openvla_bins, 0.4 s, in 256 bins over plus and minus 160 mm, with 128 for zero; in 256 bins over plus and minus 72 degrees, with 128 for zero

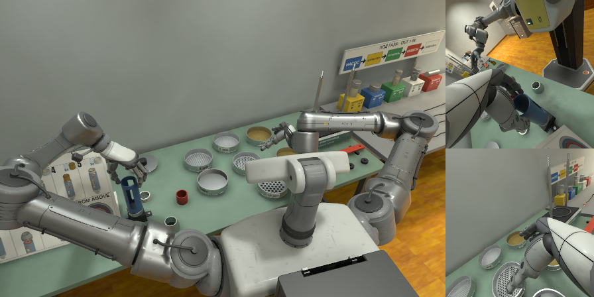R 183 -40 1265, -66 24 71, 51 -54 67, 104, tips 9 -10 133, 25 112 135, 7 113 135, -11 113 131. L -311 109 1068, -2 78 63, -100 -2 -1, 56, tips 13 -15 134, 26 -87 136, 7 -86 136, -11 -44 71. Base. Camera 1711, 1 -77 -63

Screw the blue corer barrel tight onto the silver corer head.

128 128 128 128 128 128 255 128 128 128 128 128 128 128 128 128 128 128 128 128 128 128 129 67 78 137 128 128 128 128 128 128 128 128 128 128 128 128 128 128 128
